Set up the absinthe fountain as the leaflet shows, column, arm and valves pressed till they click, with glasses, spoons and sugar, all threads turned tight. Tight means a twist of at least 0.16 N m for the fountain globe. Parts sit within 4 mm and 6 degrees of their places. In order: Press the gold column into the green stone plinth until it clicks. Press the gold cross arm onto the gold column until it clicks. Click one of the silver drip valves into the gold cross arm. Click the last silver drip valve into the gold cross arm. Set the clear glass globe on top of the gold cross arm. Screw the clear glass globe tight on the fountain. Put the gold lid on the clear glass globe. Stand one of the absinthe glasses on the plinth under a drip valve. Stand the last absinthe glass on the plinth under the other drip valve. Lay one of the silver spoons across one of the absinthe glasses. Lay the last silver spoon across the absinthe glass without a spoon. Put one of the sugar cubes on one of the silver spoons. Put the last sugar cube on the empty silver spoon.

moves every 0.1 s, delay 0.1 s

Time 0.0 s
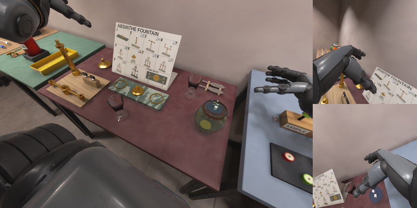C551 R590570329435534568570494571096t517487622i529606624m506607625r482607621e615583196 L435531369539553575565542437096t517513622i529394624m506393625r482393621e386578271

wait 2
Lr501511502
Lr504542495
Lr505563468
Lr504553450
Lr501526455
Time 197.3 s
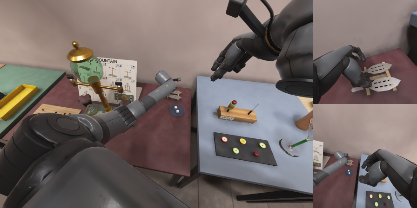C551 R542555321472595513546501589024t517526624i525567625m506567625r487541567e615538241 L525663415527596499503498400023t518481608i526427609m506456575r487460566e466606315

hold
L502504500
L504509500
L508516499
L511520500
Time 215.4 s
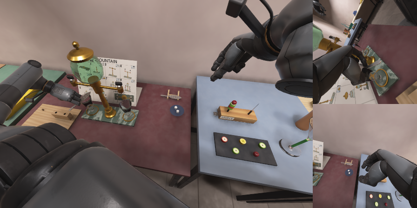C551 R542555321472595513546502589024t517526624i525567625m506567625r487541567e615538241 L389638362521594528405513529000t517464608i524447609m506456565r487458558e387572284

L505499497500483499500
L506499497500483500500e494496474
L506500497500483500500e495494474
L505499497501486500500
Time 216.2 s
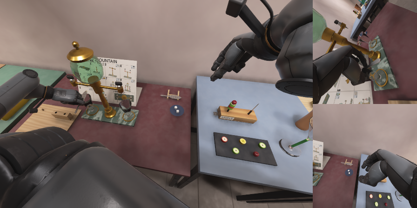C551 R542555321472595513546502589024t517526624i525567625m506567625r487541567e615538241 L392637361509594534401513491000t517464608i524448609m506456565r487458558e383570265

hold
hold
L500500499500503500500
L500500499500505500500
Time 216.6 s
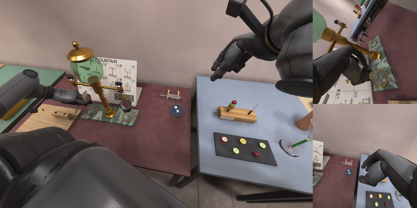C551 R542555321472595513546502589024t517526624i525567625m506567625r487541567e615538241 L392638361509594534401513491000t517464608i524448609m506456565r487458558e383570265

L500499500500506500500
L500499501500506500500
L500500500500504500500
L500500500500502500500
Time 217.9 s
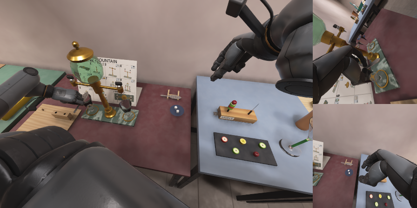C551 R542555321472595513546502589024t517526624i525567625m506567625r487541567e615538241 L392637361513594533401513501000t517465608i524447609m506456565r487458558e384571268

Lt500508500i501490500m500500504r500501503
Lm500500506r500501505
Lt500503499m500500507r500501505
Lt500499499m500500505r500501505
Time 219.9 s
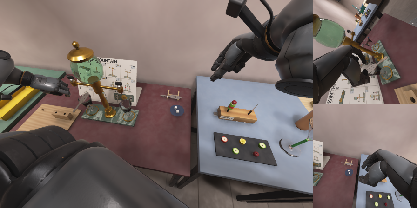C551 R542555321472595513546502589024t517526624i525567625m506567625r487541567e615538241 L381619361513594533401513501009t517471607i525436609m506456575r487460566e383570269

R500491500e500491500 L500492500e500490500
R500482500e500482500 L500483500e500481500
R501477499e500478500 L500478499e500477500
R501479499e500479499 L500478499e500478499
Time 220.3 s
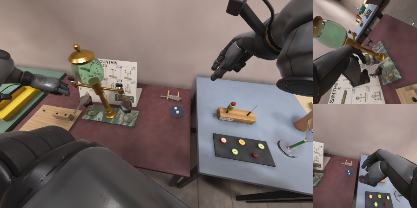C551 R542554321472595513546501589024t517526624i525567625m506567625r487541567e615537241 L381619361513594533401513501009t517471607i525436609m506456575r487460566e383570269

R500483500e500482499 L500482500e500481500
R500491500e500489500 L500491500e500489500
L500498500e500497501
hold
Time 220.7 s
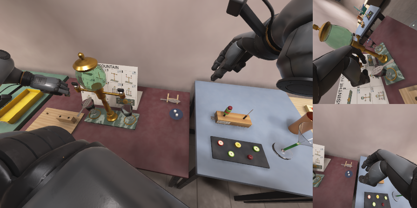C551 R542555321472595513546501589024t517526624i525567625m506567625r487541567e615538241 L381619361513594533401513501009t517471607i525436609m506456575r487460566e383570269

hold
R500499500
Lt500501500i500499499
L504502496500499500500t500507501i501493500
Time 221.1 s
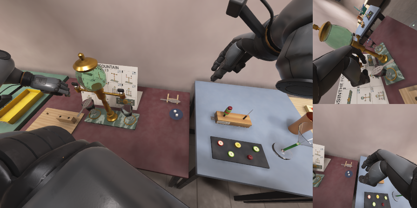C551 R542555321472595513546502589024t517526624i525567625m506567625r487541567e615538241 L381619361513594533401513501009t517471607i525436609m506456575r487460566e383570269

L510506490t500509500i501491500
L520511481499499499500t500508500
L530516473498498499500e506519466
L538520469497496498500e511526461
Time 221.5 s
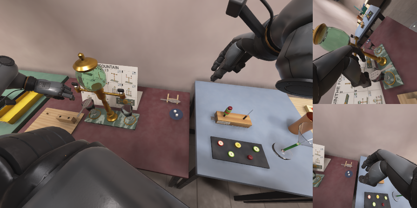C551 R542555321472595513546502589024t517526624i525567625m506567625r487541567e615538241 L387623355513594532401514499021t517480608i526428609m506456575r487460566e384571263

L542521470497495497500e515528462
L545520473496495497500e517525466
L548519478495494497500e520526471
L550518483495492497500e518519476
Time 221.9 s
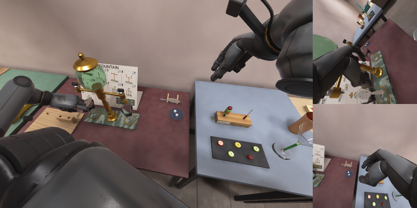C551 R542555321472595513546502589024t517526624i525567625m506567625r487541567e615538241 L405632343513595528402516491022t517480608i526427609m506456575r487460566e389582247

L552516487494491496500
L553515490494490496500
L554515494494489496500
L554514498493488497500
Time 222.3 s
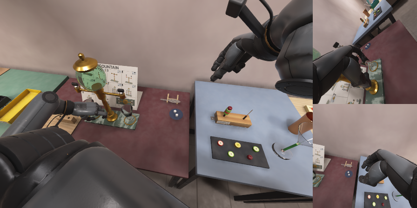C551 R542555321472595513546502589024t517526624i525567625m506567625r487541567e615538241 L428639337514597521405520475022t517480608i526427609m506456575r487460566e395589238

L554513502493487497500
L554513505493486497500
L554512508493486497500
L554511512494485497500
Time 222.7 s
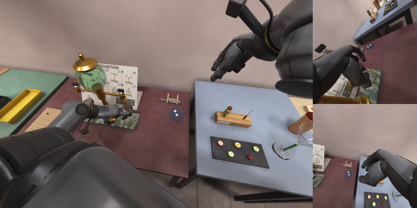C551 R542555321472595513546502589024t517526624i525567625m506567625r487541567e615538241 L451645338515598514413520455022t517480608i526427609m506456575r487460566e398593238

L553511515494485497500
L552511518493484497500
L551512521493483497500
L550511524494483498500
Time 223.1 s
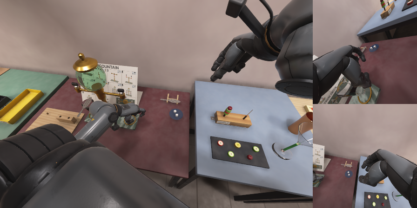C551 R542555321472595513546501589024t517526624i525567625m506567625r487541567e615538241 L474650345517598507427518434022t517480608i526427609m506456575r487460566e408606246

L549511526494483498500
L546512529494483498500
L544513531494483498500e545520530
L542514534494482498500e532512538
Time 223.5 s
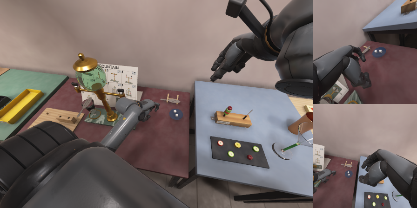C551 R542555321472595513546501589024t517526624i525567625m506567625r487541567e615538241 L495656356519598502446512417022t517480608i526427609m506456575r487460566e429621256

L538515538495482498500e528507542
L534516542495482498500e525502545
L530517544495482498500e530499544
L524518547496483499500e529495544
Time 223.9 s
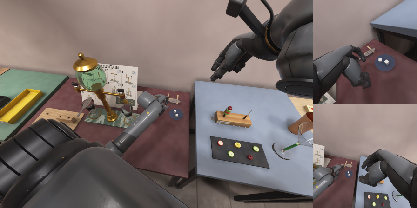C551 R542555321472595513546501589024t517526624i525567625m506567625r487541567e615538241 L512662372522597499470506405022t517480608i526427609m506456575r487460566e443624274

L520520549496483499500e530491543
L513520551496484498500
L509521550496485498500
L504517540497488498500e524484533
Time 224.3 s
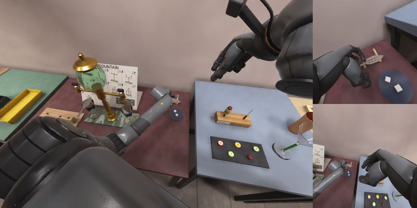C551 R542555321472595513546501589024t517526624i525567625m506567625r487541567e615538241 L521670393525597498492499400022t517480608i526427609m506456575r487460566e457620292

L501512528499491498500
L497507516500495499500
L497503506500498500500
L497501501
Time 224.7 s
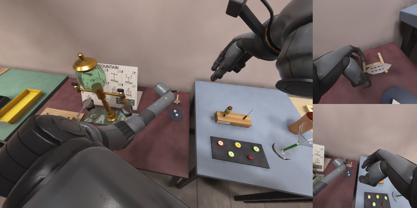C551 R542555321472595513546502589024t517526624i525567625m506567625r487541567e615538241 L523675403527596498503497400022t517480608i526427609m506456575r487460566e465615303

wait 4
L500500500
hold
L499500501
hold
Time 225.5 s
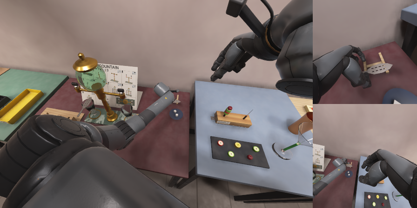C551 R542555321472595513546502589024t517526624i525567625m506567625r487541567e615538241 L522675403527596498503497400022t517480608i526427609m506456575r487460566e465615303

hold
hold
L503504499
L506509499
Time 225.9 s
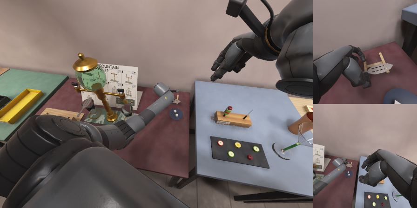C551 R542555321472595513546502589024t517526624i525567625m506567625r487541567e615538241 L522675403527596498503497400022t517480608i526427609m506456575r487460566e465615303

L510515498e505496505
L511518498e505494508
L509516499500499500500e507495506
L506512499
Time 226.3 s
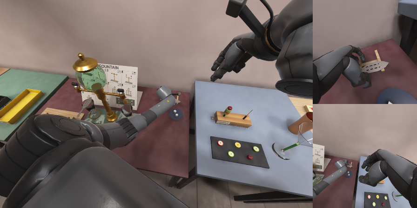C551 R542555321472595513546502589024t517526624i525567625m506567625r487541567e615538241 L526682402527596498503497400022t517480608i526427609m506456575r487460566e467613305

L504506499
hold
hold
Lt500497500i500503500
Lt500495500i499505500
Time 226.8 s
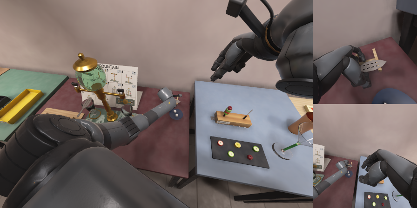C551 R542555321472595513546502589024t517526624i525567625m506567625r487541567e615538241 L528684402527596498504497400022t517480608i526427609m506456575r487460566e470612306

Li499505500
Li499505500
Lt500498500i499505500
Lt500503500i500501500
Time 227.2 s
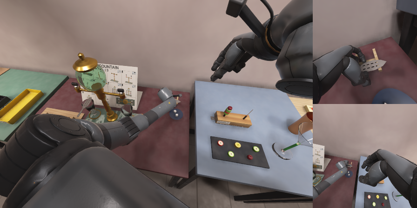C551 R542555321472595513546502589024t517526624i525567625m506567625r487541567e615538241 L528684402527596498504497400015t517476608i526433609m506456575r487460566e470612306

Lt501500499i500502498m500500499r500500499
Lt501498499i500503498m500500497r500500497
Lt501496499i500504498
Lt500497499m500500497r500500497
